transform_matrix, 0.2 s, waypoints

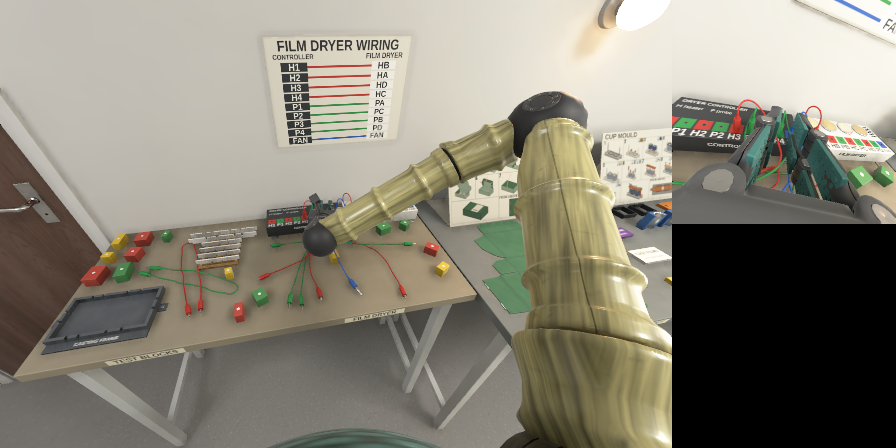R 795 -191 139, 91 -29 -29, -31 -95 0, 18. Base. Head -17 38. Camera 133 -26 609, 75 -23 -61, -29 -96 0
matrix: 0.274 -0.305 0.912 0.795 -0.085 -0.952 -0.293 -0.191 0.958 0.003 -0.287 0.139; gripper: 0.018
base: 0.000 0.000 0.000
head: -0.294 0.662

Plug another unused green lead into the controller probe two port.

matrix: 0.420 -0.281 0.863 0.774 -0.122 -0.960 -0.254 -0.178 0.900 0.002 -0.437 0.141
